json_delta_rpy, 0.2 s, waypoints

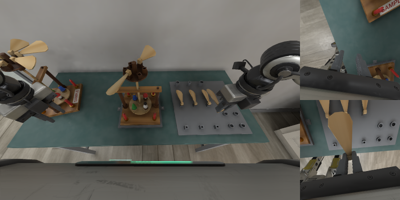R 293 -275 994, 1 0 -100, 15 -99 0, 12. L 270 360 982, 0 0 -100, 89 -46 0, 34. Base. Head 0 57. Camera 110 0 1333, 55 0 -84, 0 -100 0

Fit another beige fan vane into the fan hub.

{"right": {"position": {"x": 11.5, "y": 35.8, "z": 40.7}, "rotation": {"roll": 0.0, "pitch": 0.0, "yaw": 3.0}, "grip": 0.00}, "left": {"position": {"x": 0.2, "y": 0.2, "z": 0.2}}, "base": {"forward": -0.1, "left": 0.0, "turn_left": 0.0}}
